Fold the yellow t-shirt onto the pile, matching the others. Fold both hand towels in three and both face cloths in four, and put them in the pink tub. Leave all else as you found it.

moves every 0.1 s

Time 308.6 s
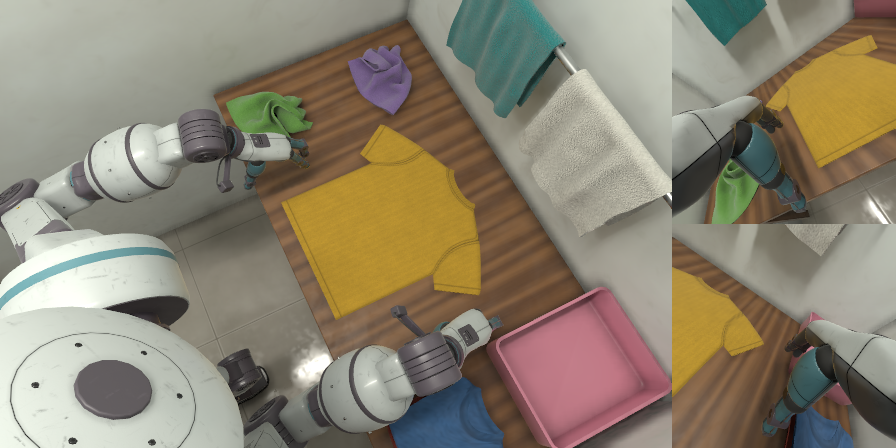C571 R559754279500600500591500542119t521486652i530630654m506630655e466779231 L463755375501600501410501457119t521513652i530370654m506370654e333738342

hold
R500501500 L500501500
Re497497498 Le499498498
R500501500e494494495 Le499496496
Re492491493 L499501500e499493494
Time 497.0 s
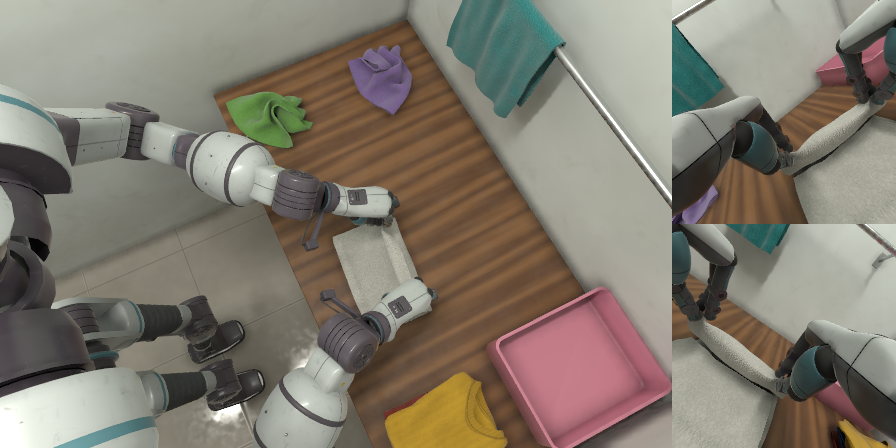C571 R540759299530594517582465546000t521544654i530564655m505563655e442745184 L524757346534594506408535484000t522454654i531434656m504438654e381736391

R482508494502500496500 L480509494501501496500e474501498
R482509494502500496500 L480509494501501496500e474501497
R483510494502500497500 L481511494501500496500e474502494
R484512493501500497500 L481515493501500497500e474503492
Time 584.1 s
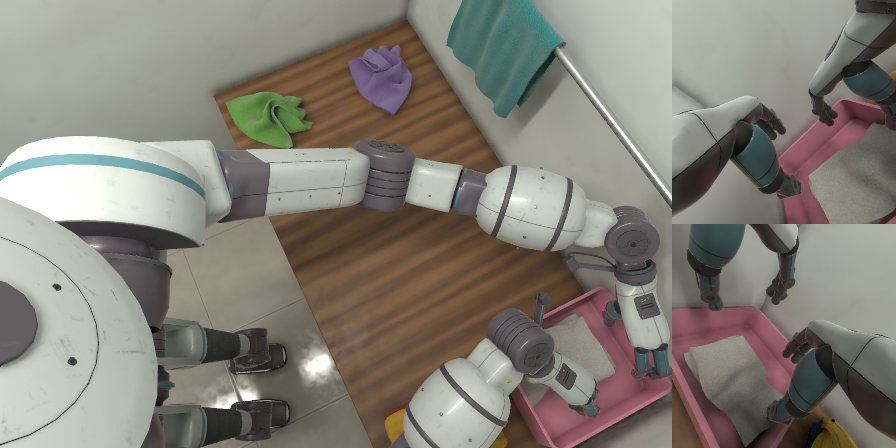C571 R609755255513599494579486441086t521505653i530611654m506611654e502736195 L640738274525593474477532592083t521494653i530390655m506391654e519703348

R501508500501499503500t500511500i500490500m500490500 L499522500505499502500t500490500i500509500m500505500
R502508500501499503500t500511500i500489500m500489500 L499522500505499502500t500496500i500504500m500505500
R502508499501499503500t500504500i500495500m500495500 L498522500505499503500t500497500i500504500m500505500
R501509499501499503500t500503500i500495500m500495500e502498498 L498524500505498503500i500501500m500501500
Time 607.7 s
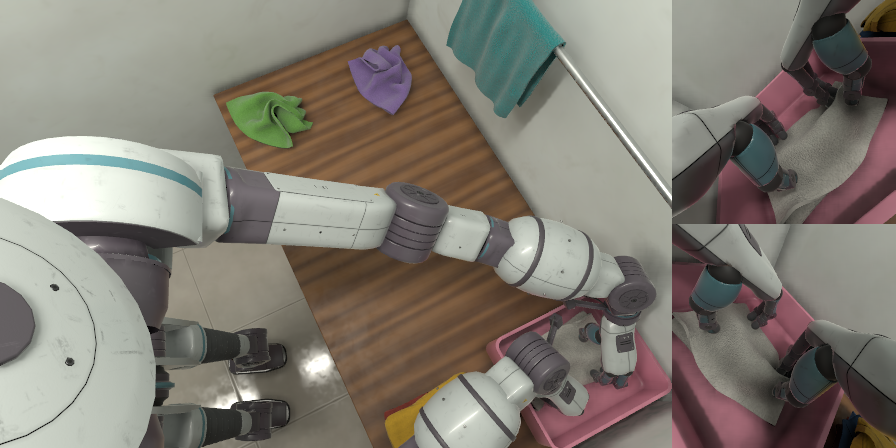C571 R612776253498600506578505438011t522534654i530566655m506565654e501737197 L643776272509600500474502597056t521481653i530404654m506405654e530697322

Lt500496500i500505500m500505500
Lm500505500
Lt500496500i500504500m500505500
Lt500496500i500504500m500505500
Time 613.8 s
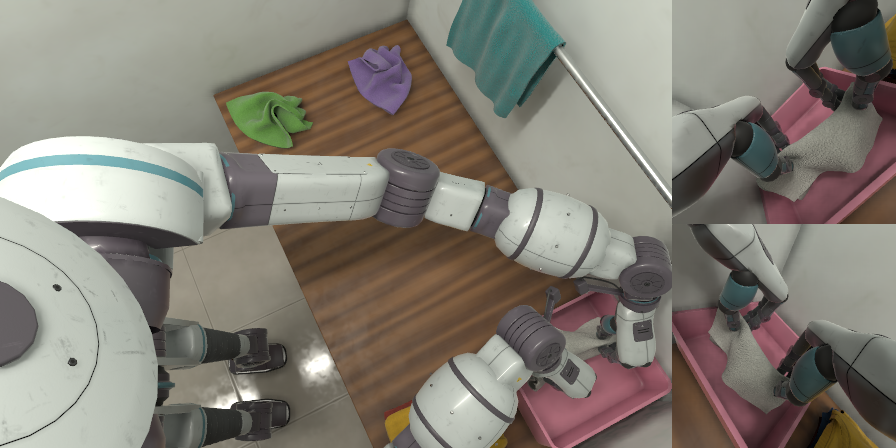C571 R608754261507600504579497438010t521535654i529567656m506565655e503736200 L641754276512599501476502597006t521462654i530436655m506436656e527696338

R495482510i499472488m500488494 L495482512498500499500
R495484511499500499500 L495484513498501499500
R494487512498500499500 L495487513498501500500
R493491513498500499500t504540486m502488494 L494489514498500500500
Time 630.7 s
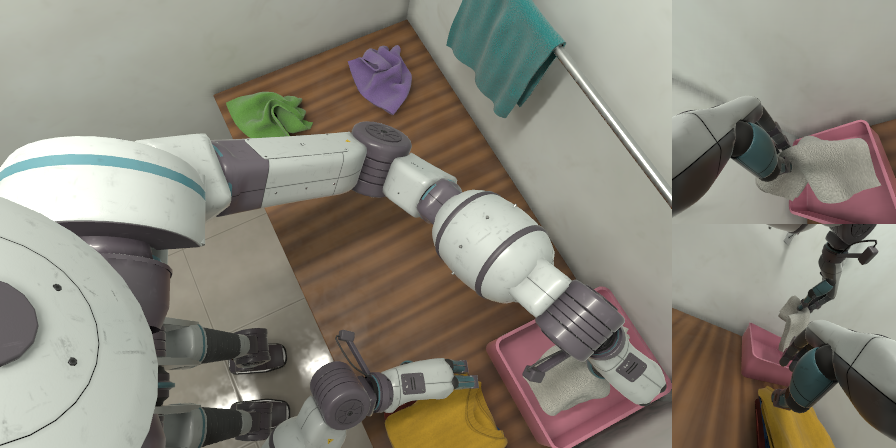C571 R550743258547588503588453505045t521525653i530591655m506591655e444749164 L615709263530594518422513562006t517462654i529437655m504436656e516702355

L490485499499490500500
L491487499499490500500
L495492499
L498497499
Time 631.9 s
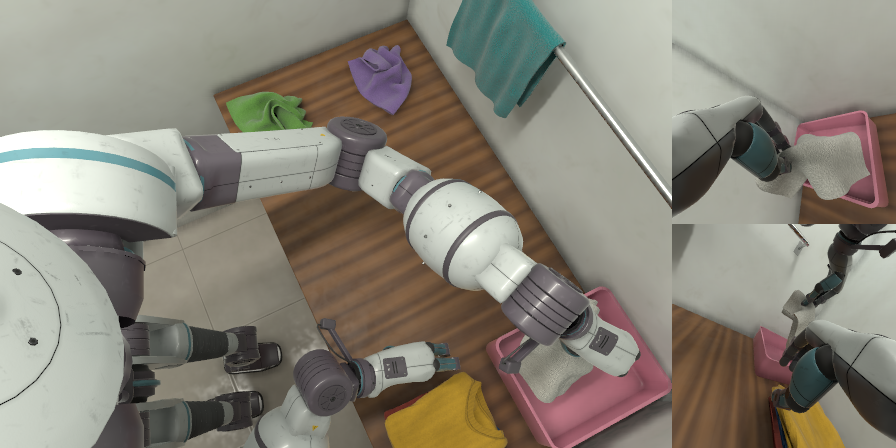C571 R540743268546589506588454511045t521525653i530591655m506591655e440749166 L601706276526594521413513548006t517462654i529437655m504436656e504702359

B445516542
B440517546
B437518549
B437518550
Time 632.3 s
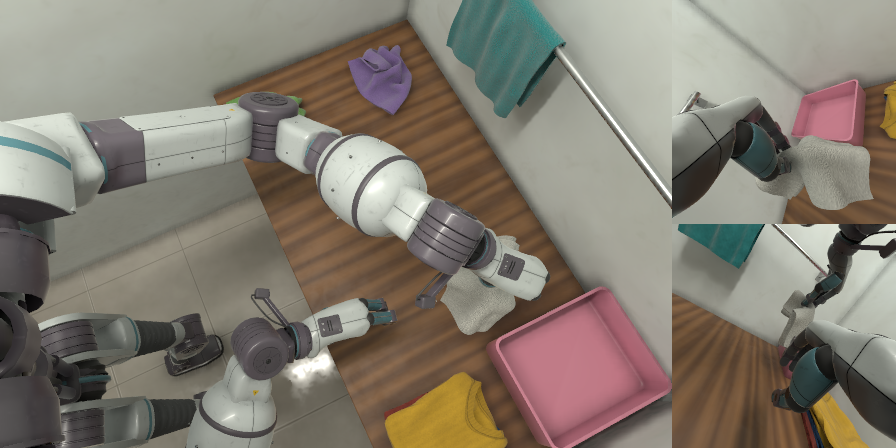C571 R514743286545588511586453521045t521525653i530591655m506591655e426749174 L574705301524594524408514537006t516463654i529437655m504436656e464702373

L500500500 B439517548
B443516544
B450515539
B460512532
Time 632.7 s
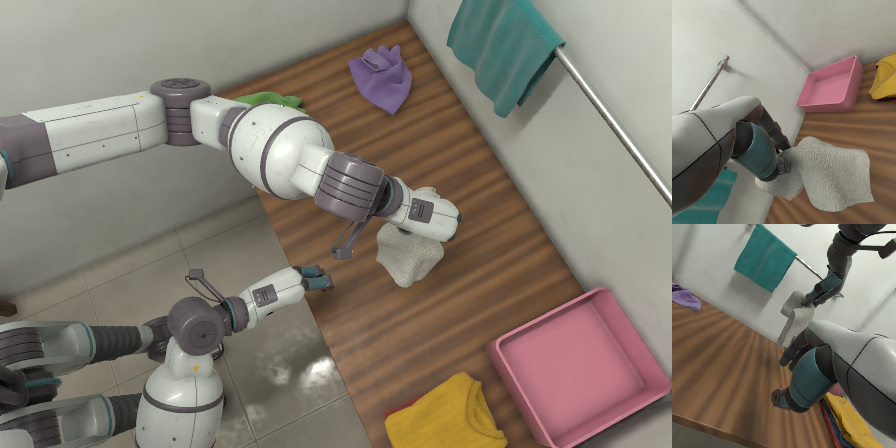C571 R481742303544588517582453533045t521525653i530591655m506591655e412749179 L538704327520594527404514523006t516463654i529438654m504436656e423702382

B472509523
B484505513
hold
hold
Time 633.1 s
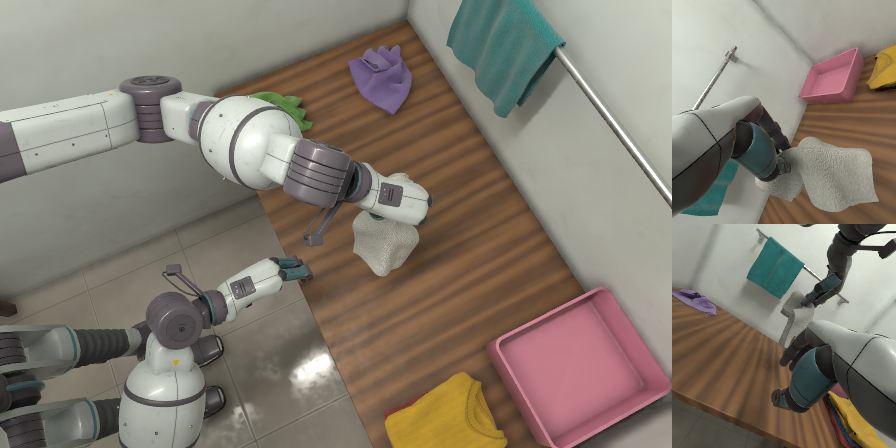C571 R473743306543588519581453536045t521525653i530591655m506591655e407749180 L530705332520594527403514520005t516463654i529438654m504436656e409702383

hold
hold
Lt509461486
hold
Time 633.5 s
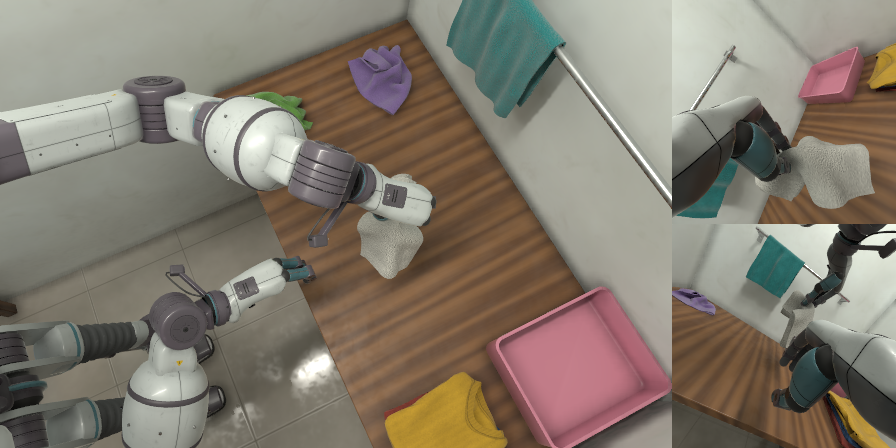C571 R474743306543588519581453536045t521525653i530591655m506591655e407749180 L530705332519594528403514520006t516463654i529438654m504436656e410702383

hold
Li500522490
hold
hold
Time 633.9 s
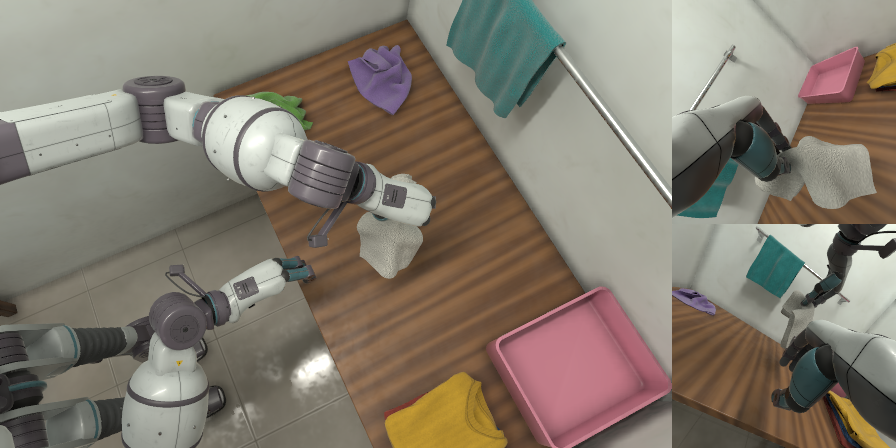C571 R474743306543588519581453536045t521525653i530591655m506591655e407749180 L531705332519594528403514520006t516463654i529438654m504436656e410702383

hold
Li500522490
hold
hold
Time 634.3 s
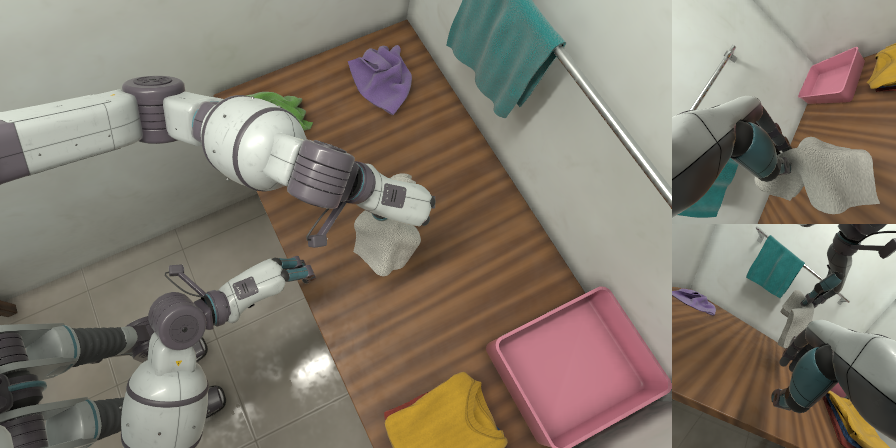C571 R474743306543588519581453536045t521525653i530591655m506591655e407749180 L530705332519594528403514520005t516463654i529439654m504436656e410702383

hold
hold
hold
hold
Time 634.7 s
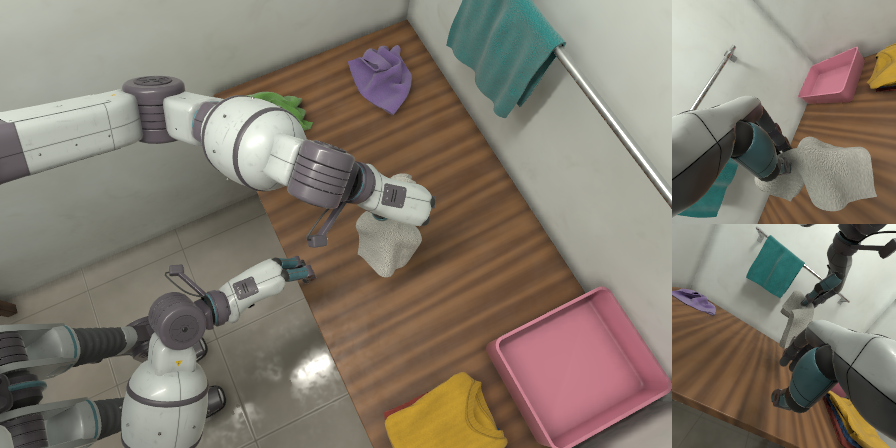C571 R474743306543588519581453536045t521525653i530591655m506591655e407749180 L530705332519594528403514520005t516463654i529439654m504436656e410702383

hold
hold
hold
hold
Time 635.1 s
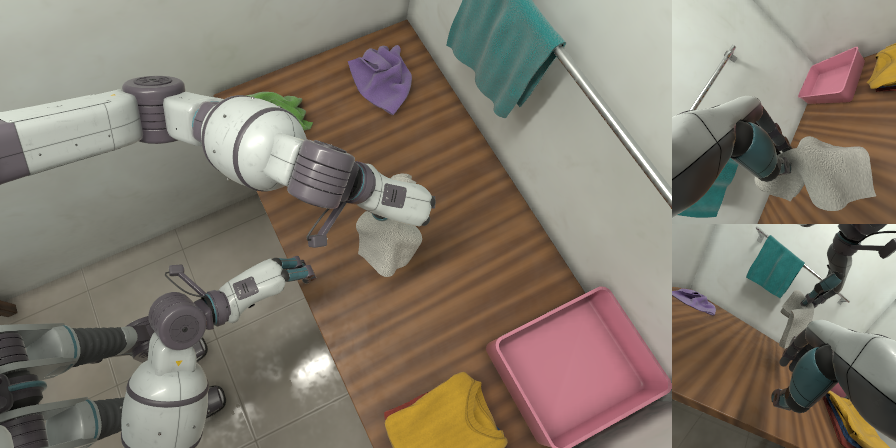C571 R474743306543588519581453536045t521525653i530591655m506591655e407749180 L530705332519594528403514520005t516463654i529439654m504436656e410702383

hold
hold
hold
hold
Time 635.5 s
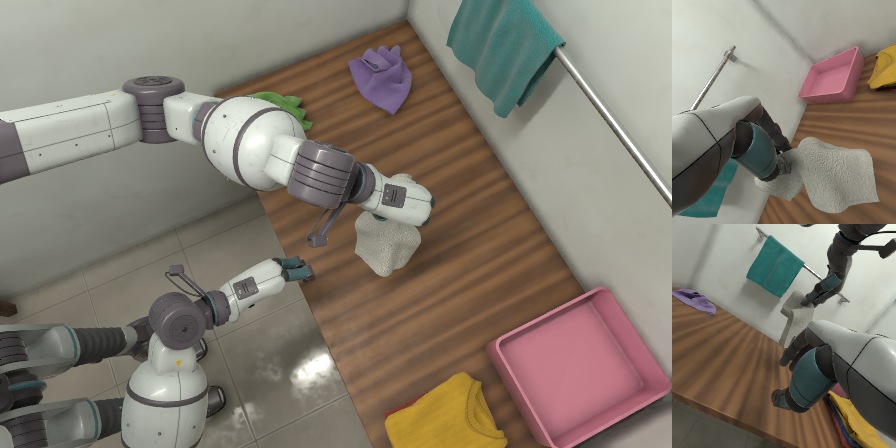C571 R474743306543588519581453536045t521525653i530591655m506591655e407749180 L530705332519594528403514520005t516463654i529439654m504436656e410702383

hold
hold
hold
hold
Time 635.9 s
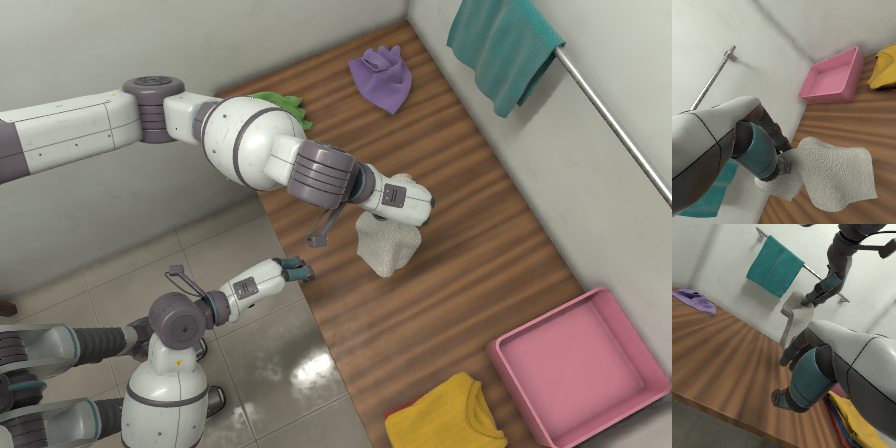C571 R474743306543588519581453536045t521525653i530591655m506591655e407749180 L530705332519594528403514520005t516463654i529439654m504436656e410702383

hold
hold
hold
hold
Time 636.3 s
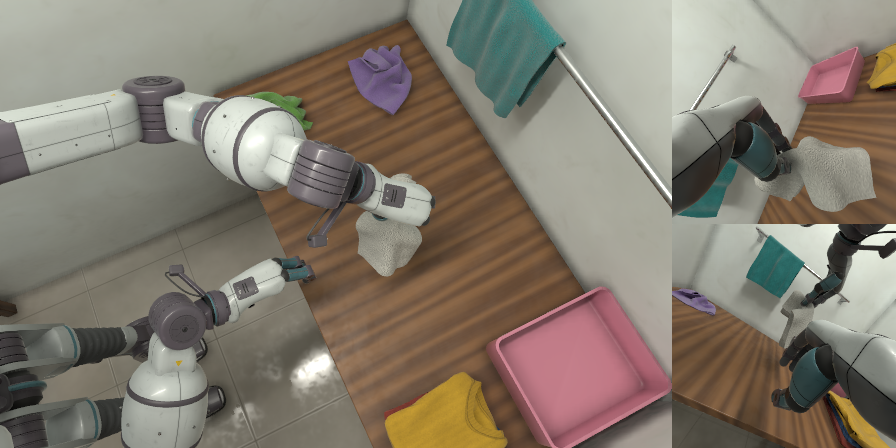C571 R474743306543588519581453536045t521525653i530591655m506591655e407749180 L530705332519594528403514520005t516463654i529439654m504436656e410702383

hold
hold
hold
hold
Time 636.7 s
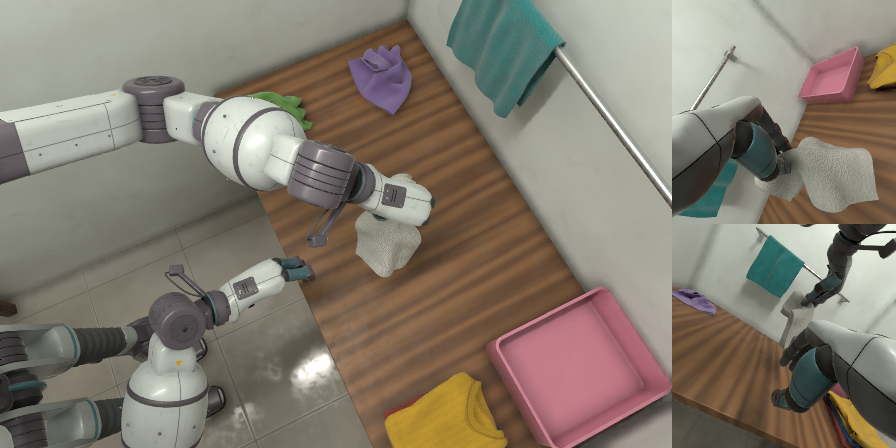C571 R474743306543588519581453536045t521525653i530591655m506591655e407749180 L530705332519594528403514520005t516463654i529439654m504436656e410702383

R506500494500500501500 L499503492499496501500
R513500488499499502500 L498507485498493501500
R517501484499499503500 L498510481498491502500
R519501484499499503500 L498511482498490502500
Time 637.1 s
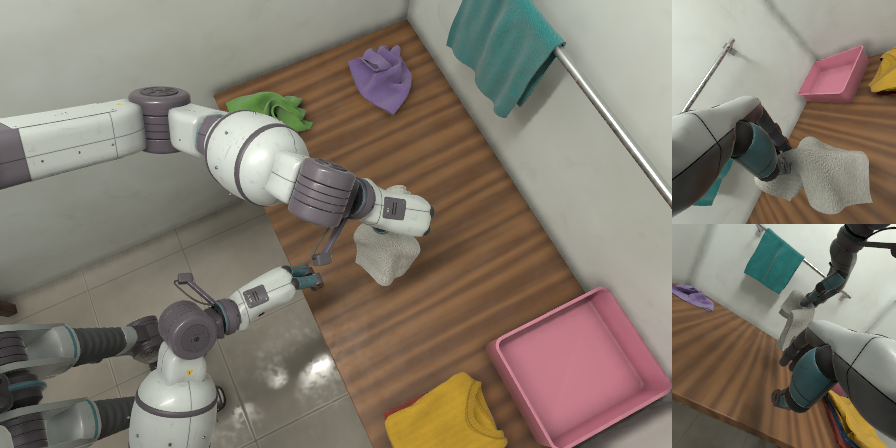C571 R478743302540590518582456537045t521525653i530591655m506591655e410747176 L530707327516595526402513512005t515464654i529439654m504436656e412704379

R519502485499499503500e516491485 L498512484498490502500
R520503485498500503500e517490485 L497514486498491502500
R521503485498500503500 L496515489498490502500
R522503485499499503500 L496515490497490502500
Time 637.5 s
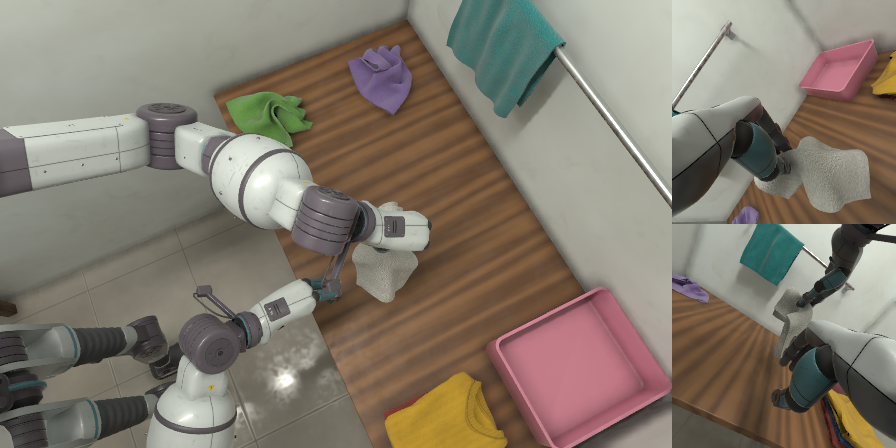C571 R486744296536592516583460538045t521525653i530591655m506591655e417743170 L528713321509596525401510497005t515464654i529439654m504436656e414708372

R522505486500499503500 L496519492497489502500
R522505487500500504500 L496520493498489502500
R522505488501500504500 L495522497498491502500
R523507489501500503500 L495525499498493502500
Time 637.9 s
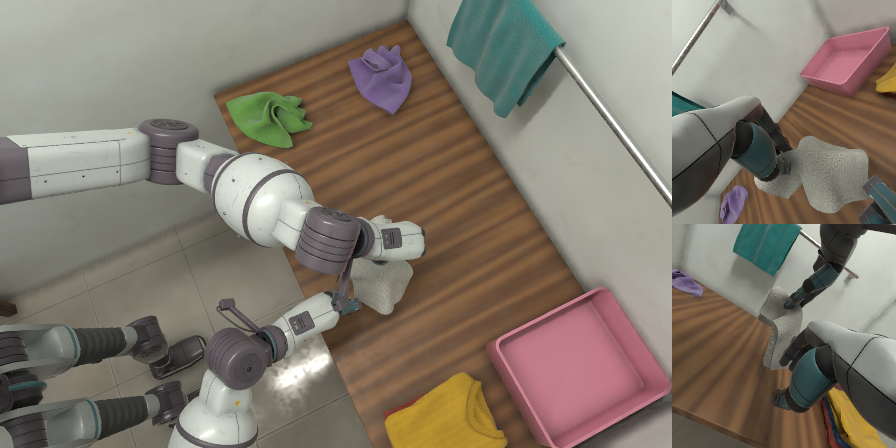C571 R497747289531594517585465539045t521525653i530591655m506591655e422739165 L526723319502598521402506481005t515464654i529440654m504436656e413713366

R521508491501500503500e512491489 L493529503498493501500e490512497
R520508492501500503500 L492532505498494501500
R520509493501500503500 L492533508498494501500
R518508494501500503500 L494532509498495501500
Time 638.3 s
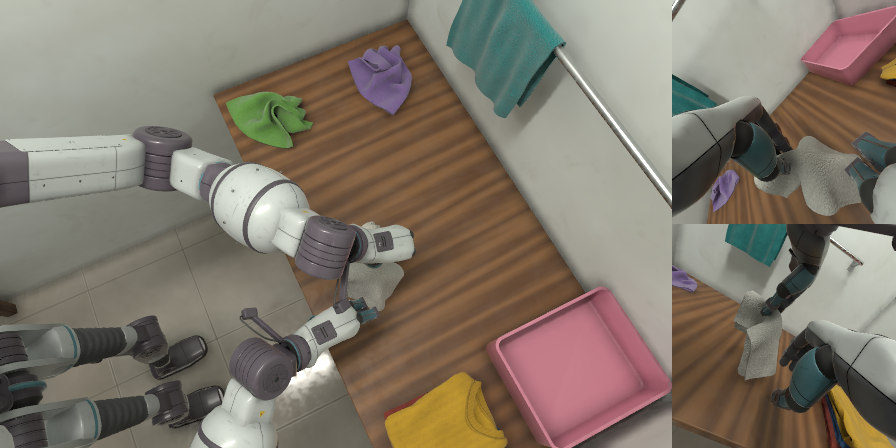C571 R505751286526595518587469539045t521525653i530591655m506591655e426735161 L523737321499598518404504473005t514464654i529440654m504436656e408719365

R511505496501500502500 L495531513498496501500
R504502499 L496529516498498500500
L498527519498498499500e482506509
L499526521497498499500
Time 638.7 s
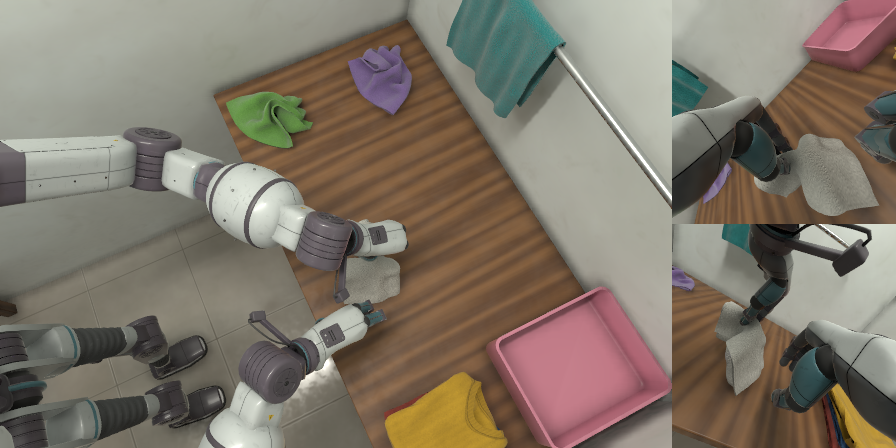C571 R507751286525595519587469539045t521525653i530591655m506591655e428734161 L521749328499599515405504469005t514464654i529440654m504436656e401723367

L500524524
L501524524498499499500
L501522525498499499500
L501520524497499499500
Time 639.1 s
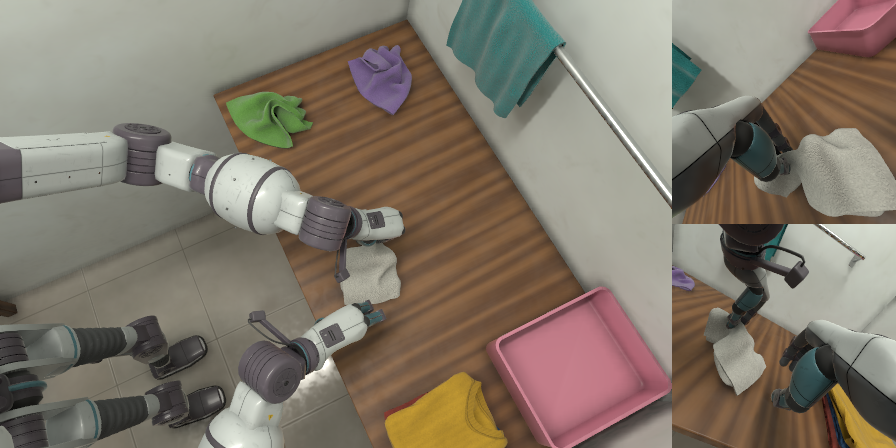C571 R507751286525595519587469539045t521525653i530591655m506591655e428734161 L522758338499599512405503468005t514464654i529440654m504436656e394725370

L500518524497499499500
L499517523497499499500
L500516523
L501515523498500499500e490498511
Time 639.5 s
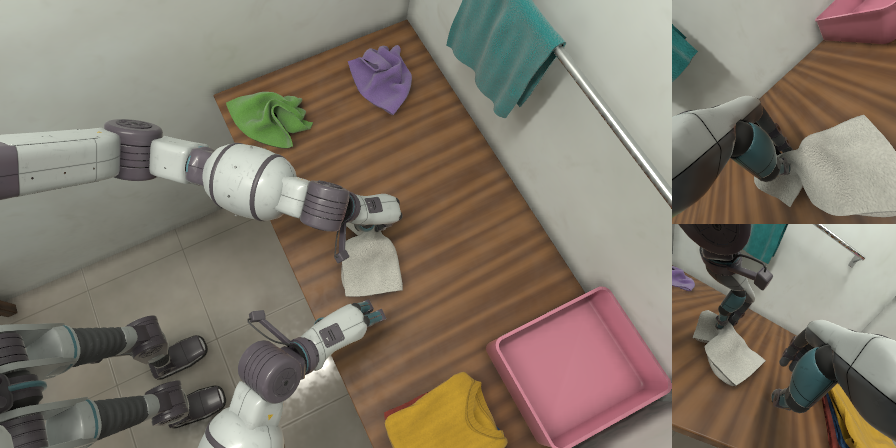C571 R507751286525595519587469539045t521525653i530591655m506591655e428734161 L522765346500600509406503467005t514464654i529440654m504436656e389726374

L501514523498500499500
L500514524498500499500
L500512523497500499500
L500511523
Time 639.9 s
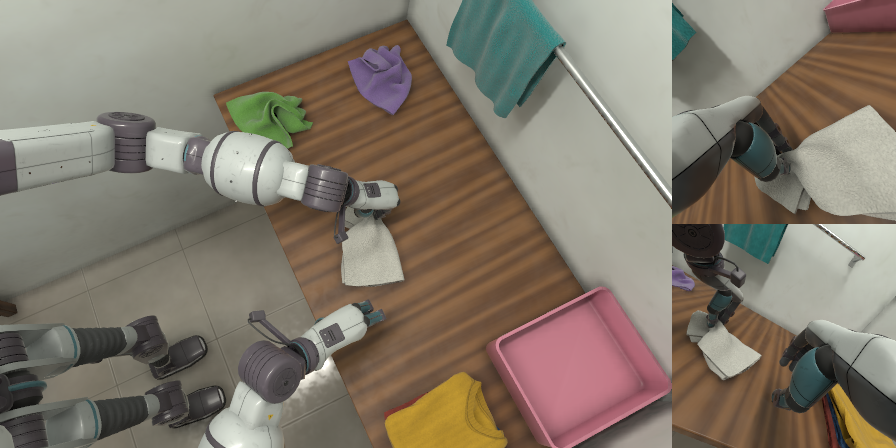C571 R507751286525595519587469539045t521525653i530591655m506591655e428734161 L522771356502600506405503468005t514464654i529440654m504436656e386725378

L500507514
hold
L500500500500499499500
hold
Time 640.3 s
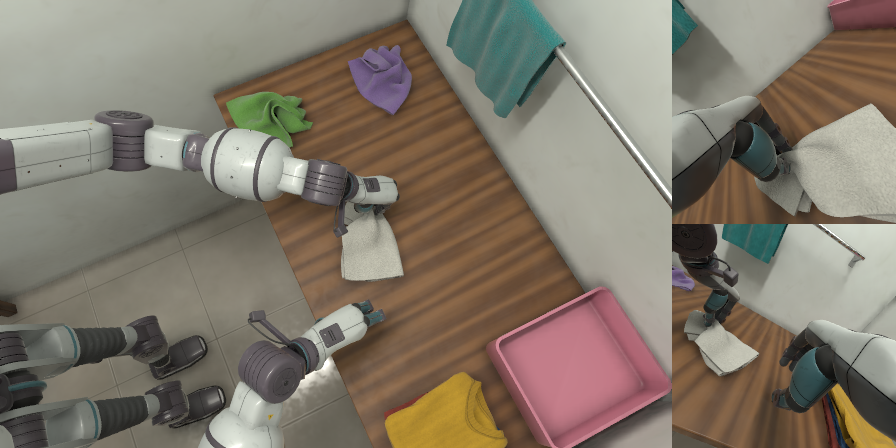C571 R507751286525595519587469539045t521525653i530591655m506591655e428734161 L522772359502600505406504467005t514464654i529440654m504436656e385725379

hold
hold
L500500501499504500500
L499500502499509500500
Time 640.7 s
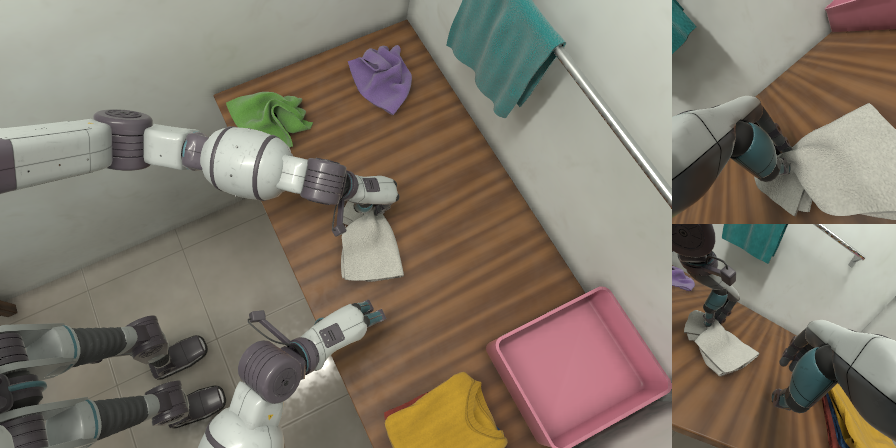C571 R507751286525595519587469539045t521525653i530591655m506591655e428734161 L522772360503600504404504471005t514464654i529440654m504436656e384724379

L497500504499511500500
L497500503499512500500
L497500503498512500500
L497500504498513500500
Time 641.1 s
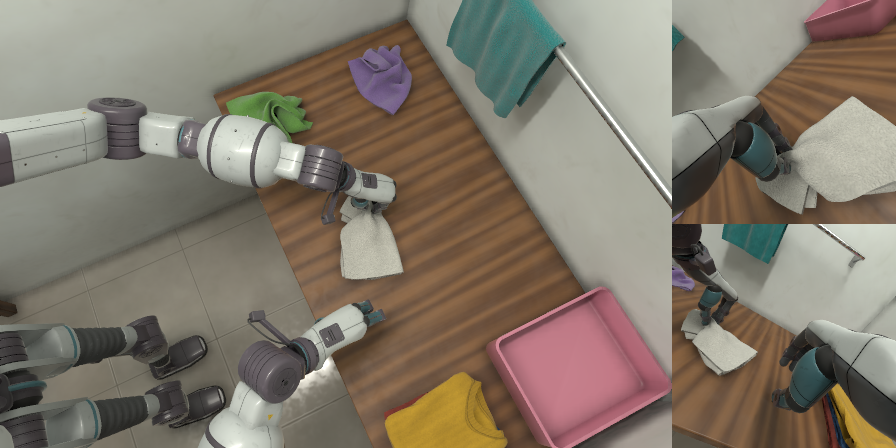C571 R507751286525595519587469539045t521525653i530591655m506591655e428734161 L521772361504600502401504488005t515464654i529439654m504436656e382721384

L497500504498514500500
L497499503498514500500
L497500503498514501500
L497501503498514501500
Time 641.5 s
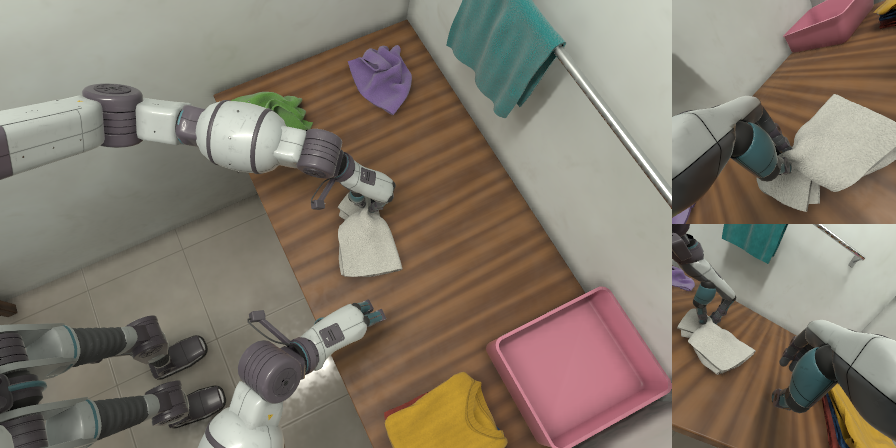C571 R507751286525595519587469539045t521525653i530591655m506591655e428734161 L520772362503600500400503508005t516463654i529439654m504436656e381717389

L497501503498514500500
L497502502498514500500
L497503503498513501500t508460485
L498502503498512501500e505489508
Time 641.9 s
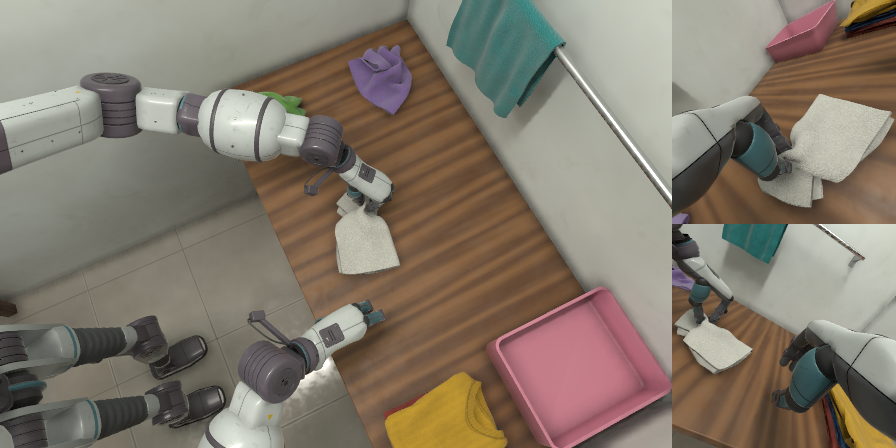C571 R507751286525595519587469539045t521525653i530591655m506591655e428734161 L519773363503600497404504527005t517463654i529439654m504437656e381713393

L498503502498511501500
L498503501498510501500
L498502500499507500500
hold
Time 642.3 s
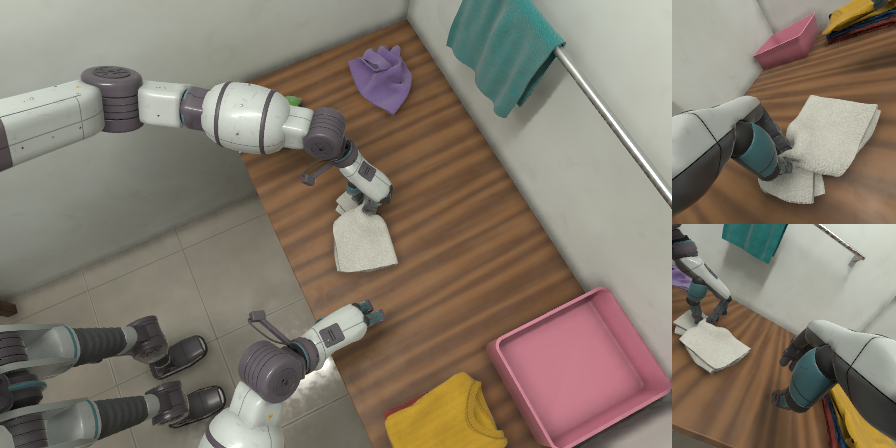C571 R507751286525595519587469539045t521525653i530591655m506591655e428734161 L518774363502600495408504538005t518463654i529439654m504437655e383710395

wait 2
Lt507460486i499521490
Lt506472491i500509496m502503496
L500500500t504495498i500488501m501487500
Lt503512499i500478500m501475499
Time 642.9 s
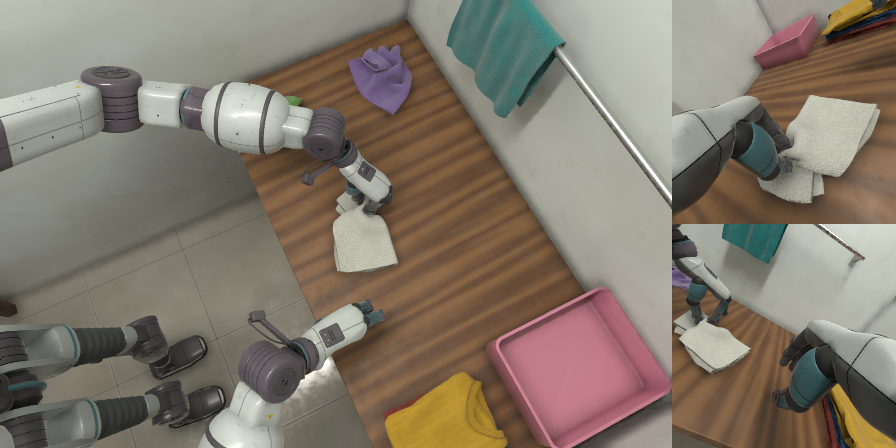C571 R507751286525595519587469539045t521525653i530591655m506591655e428734161 L518774363502600495408504539008t519462654i530434655m505432655e383710395

Lt503516500i499476500m501480499
Lt502516500i500477498m501482499
Lt501506500i500488499m501493500
Li500497500m500497500
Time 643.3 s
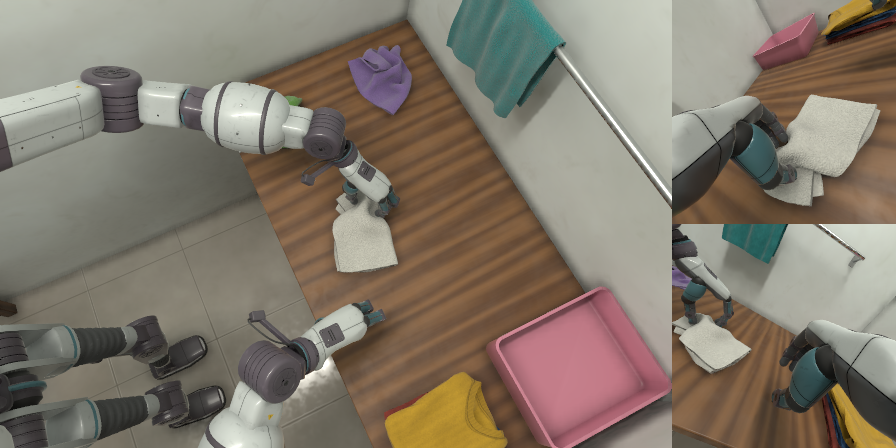C571 R507751286525595519587469539045t521525653i530591655m506591655e428734161 L518774363502600495408504539049t522477653i530407654m506408654e383710395

Lt500498500
hold
Li500501500
L500499500
hold
L500499500
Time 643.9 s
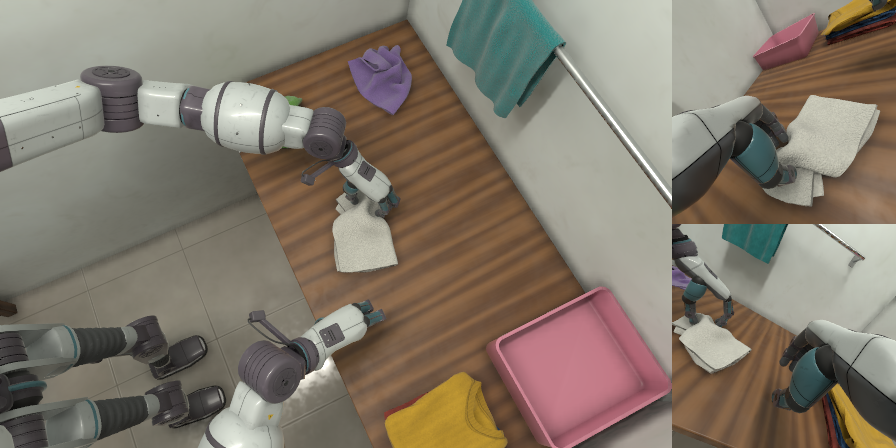C571 R507751286525595519587469539045t521525653i530591655m506591655e428734161 L518773363502600495408504539046t522475653i530409655m506408654e383710395

L500499500
L500497501
L499496501
L499497501
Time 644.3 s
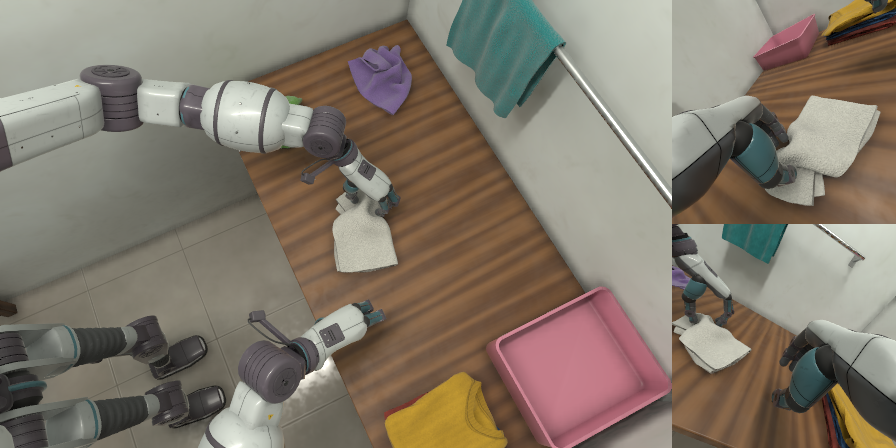C571 R507751286525595519587469539045t521525653i530591655m506591655e428734161 L518773363502600495408504539046t522475653i530409655m506408654e382710395

L498497500
L499497501
L498496501
L494493502501496500500
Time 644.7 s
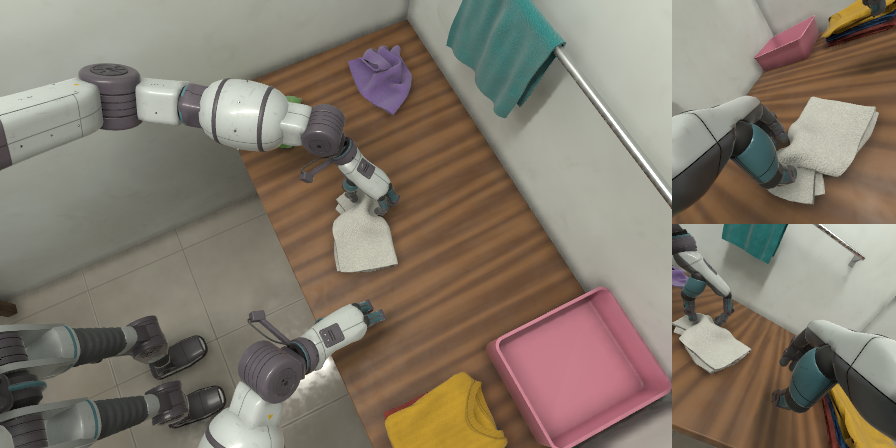C571 R507751286525595519587469539045t521525653i530591655m506591655e428734161 L517771363502600495408504539046t522475653i530409655m506408654e382710396

L490489503501492500500
L488487504501490500500
L488487504501489500500
L488487504502489499500
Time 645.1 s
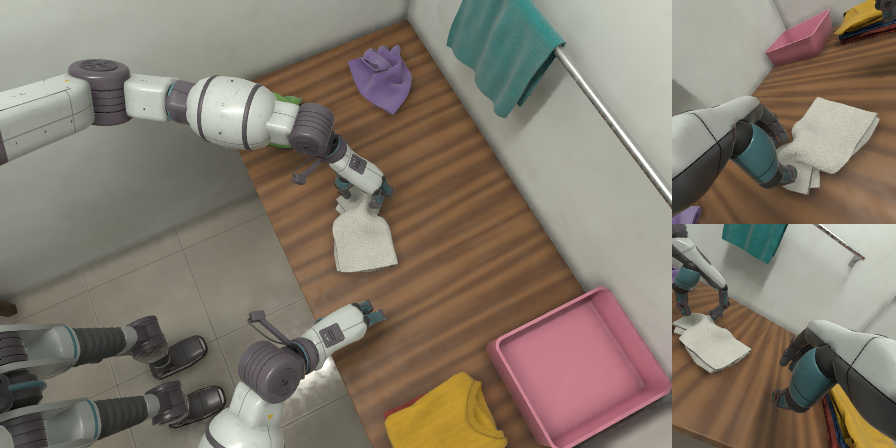C571 R507751286525595519587469539045t521525653i530591655m506591655e428734161 L513766365503600497403504526046t522475653i530409655m506408654e376710399

L489488503502490499500
L493492502
L498497501
L500500500500500501500
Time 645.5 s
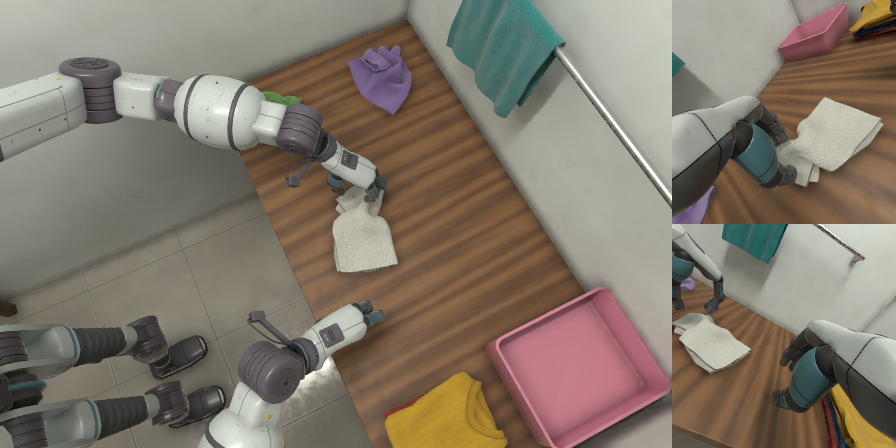C571 R507751286525595519587469539045t521525653i530591655m506591655e428734161 L509762366504600499402504517046t522475653i530409655m506408654e372710400

hold
hold
R498502510499499501500t500499500 L502501500500497500500t499502500i500499500m500499500
R496504519498498502500 L503501501500495500500t499505500i500495500m500495500
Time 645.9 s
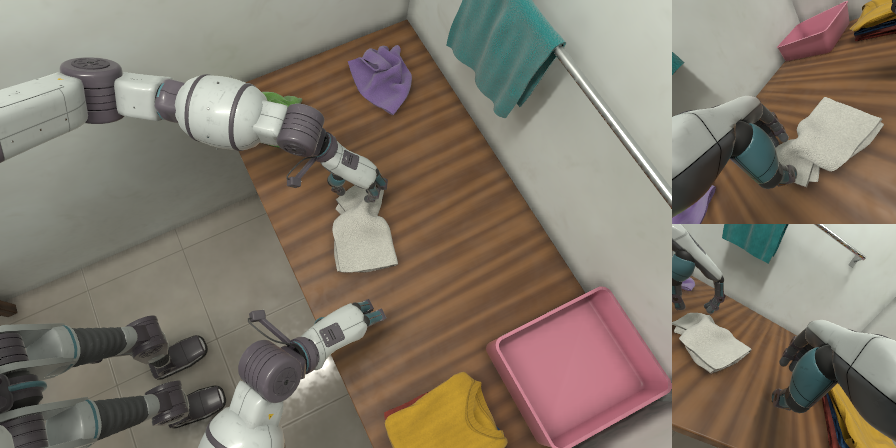C571 R507752287525595519587470539045t521525653i530591655m506591655e428735162 L510763366503600499401504515047t522475653i530409655m506408654e372710400

R496506524497498503500 L504502502500493500500t500508500i500492500m500493500
R498507525497498503500 L504501503500493500500m500494500
R497509526497497503500e511506525 L504502501500493500500t500504500
R497509526497497503500e511505524 L504503501500492500500
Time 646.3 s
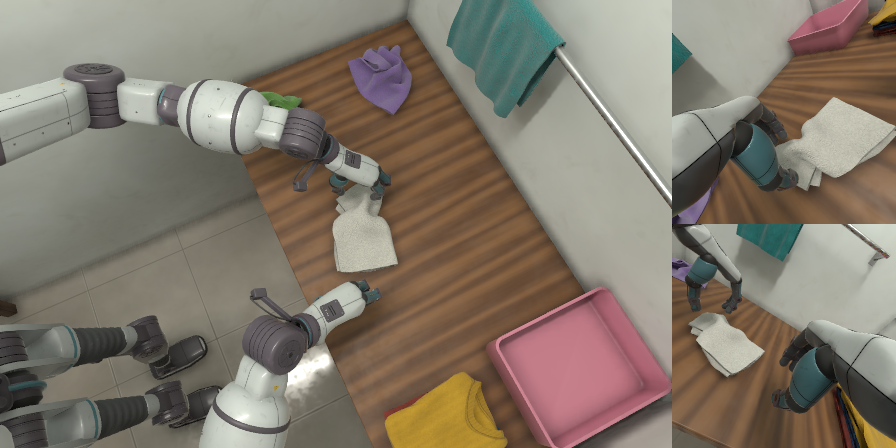C571 R505755298520597515587475543046t521524653i530591655m506591655e432738173 L511763367503600499400503505061t522483653i530401655m506401655e373712398

R497511525497498503500e510505525 L504504501501491500500
R496512527497497503500 L504505501501491500500
R497513527497497503500 L504506501500492500500
R498514527496497503500 L504507501500492500500
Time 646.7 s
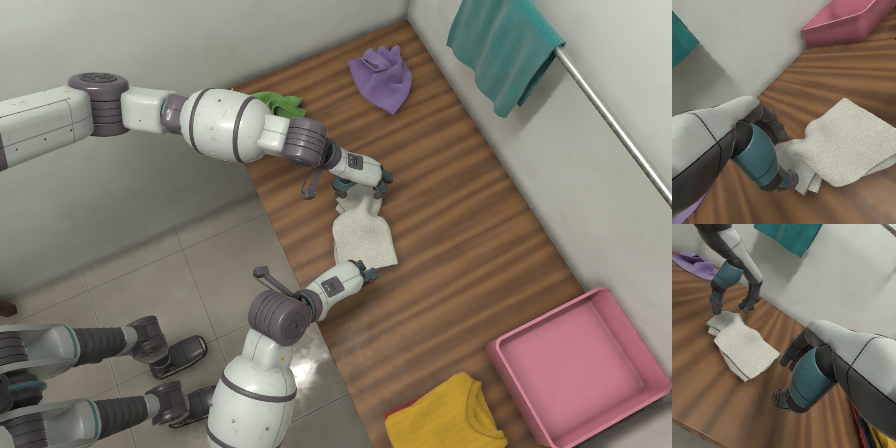C571 R503760309515598511586481548046t521524653i530591655m506591655e436740184 L513765367503600500400503493062t521483653i530401655m506401655e374715394

R499515527496498504500 L503507501500491500500
R499515527497498504500 L503508501501491500500
R499516526497498504500 L503508501501492500500
R499516524497498504500 L503509500501493500500e503505494
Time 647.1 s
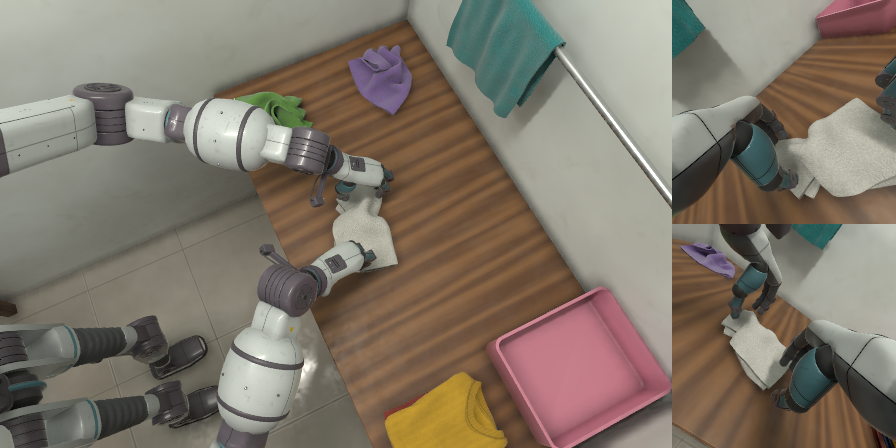C571 R503767320509599506585489551046t521524653i530591655m506591655e439742196 L514769368503600500402503480062t521483653i530401655m506401655e376718390

R500518519497498504500 L502513501500494500500
R501519513498498503500 L502516501500495500500
R500521508e500500506 L502519500500495500500
R500520505500500500500 L501519499501496500500
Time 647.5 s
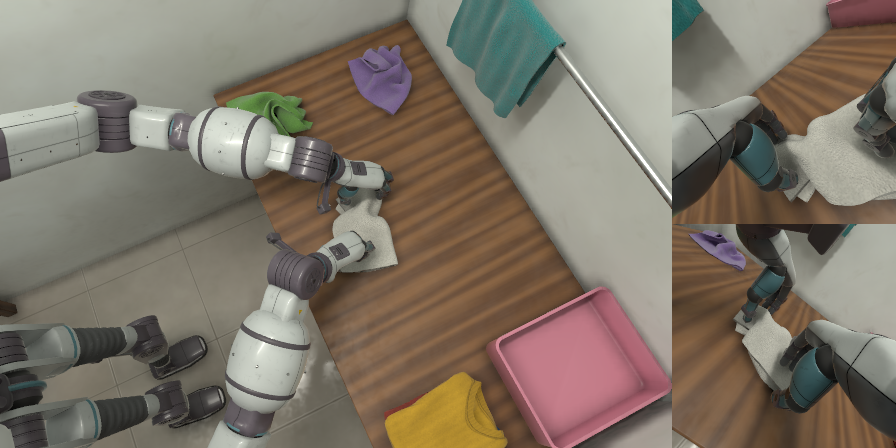C571 R503775326504600503584495554046t521524653i530591655m506591655e440742203 L515775368502600500404502472062t521483653i530401655m506401655e376721387

R500513501 L500513499
R500505500
Ri500501500 L498505503500501500500
L498505506500502500500t501500500
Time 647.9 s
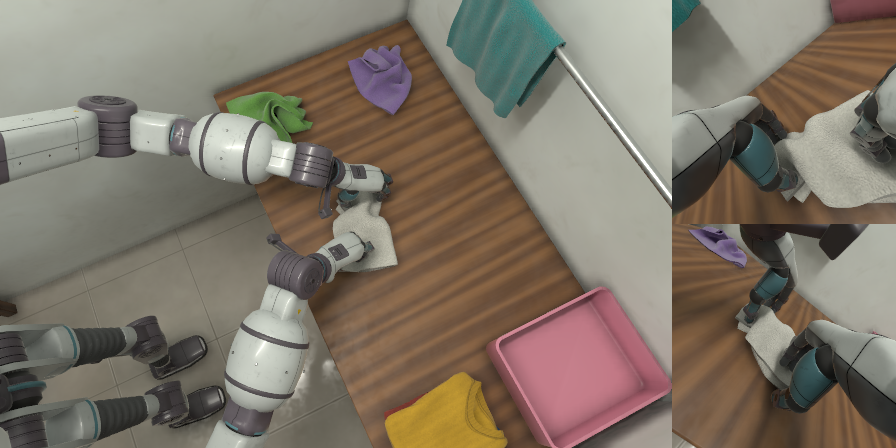C571 R503778326505600503584494553046t521524653i530591655m506591654e439743203 L515777368502600501404503471062t521483653i530400655m506401654e376722386

Rm500501500 L497505508500503500500
L496504510500504500500i500501500
L495504512500504500500
Rm500501501 L495505512500504500500t497500500i500501499
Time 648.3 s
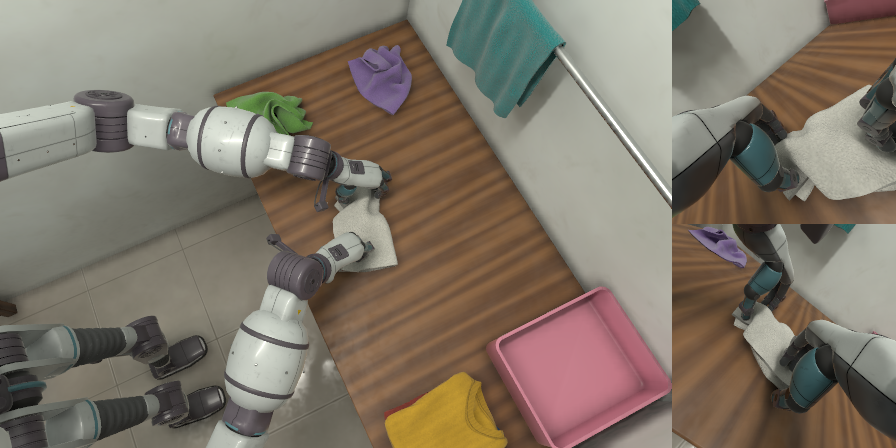C571 R503778326505600503584494553046t521524653i530591655m506591654e439743203 L514777371502600500403502476062t523483653i530400655m506401654e375720389

L495505511500504500500
L495505511500504500500t497501500m500499501
L495505511500504500500t496501500
L496505511500504500500
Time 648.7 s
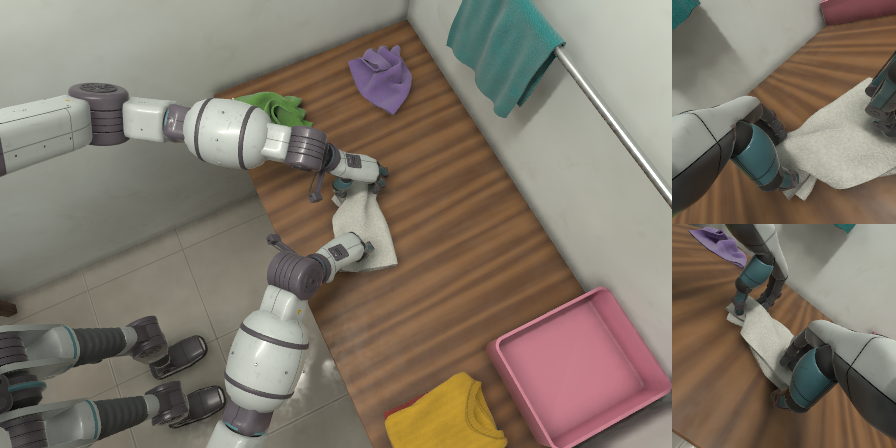C571 R503778326505600503584494553046t521524653i530591655m506591654e439743203 L512777375503600500402502481061t523483653i530401654m506401655e373718392

Ri501501500 L496505510500504500500
L496505510500504501500i501501501m500498500
Ri501501499 L497505507t496501500
L498505505
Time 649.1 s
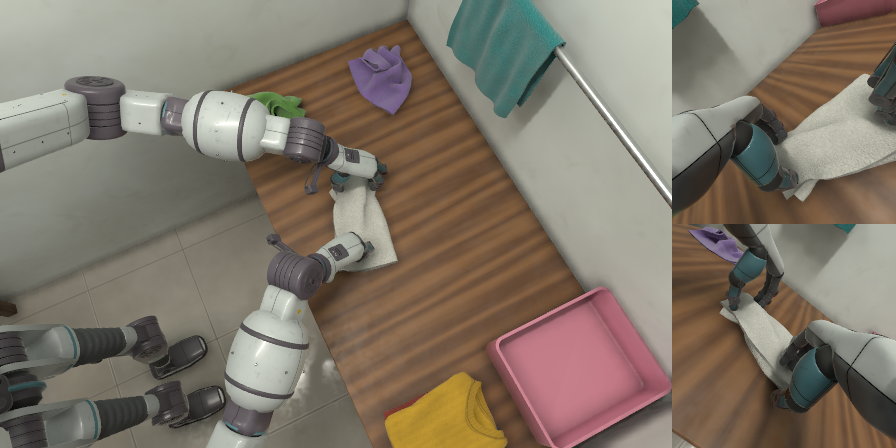C571 R503778326505600503584494553046t521524653i530591654m506591654e439743203 L511777378502600500401502486062t522483653i531400655m506401654e372716394

Ri500501500 Li500502500
L499505503501500500500t497502500m499499501
L499505502i499502500
L499505502500500500500
